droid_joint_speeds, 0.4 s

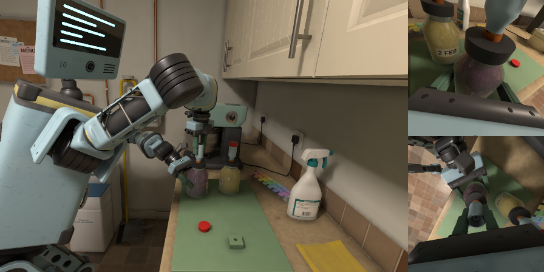R joints -12 137 40 106 -54 76 126, 461 -282 201, 0 0 -100, 100 9 0, 30. L joints 95 -3 -91 85 45 -27 31, 461 -281 66, 25 -88 -42, -96 -27 0, 86. Torso joints 441. Base. Camera -61 -856 478, 66 70 -27, 74 -67 6

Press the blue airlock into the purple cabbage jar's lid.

[-0.05, 0.00, -0.04, 0.04, -0.05, -0.10, 0.01, 1.00, 0.01, -0.01, -0.01, -0.02, 0.02, 0.01, -0.01, 0.30, -0.001, 0.000, 0.000, 0.000]
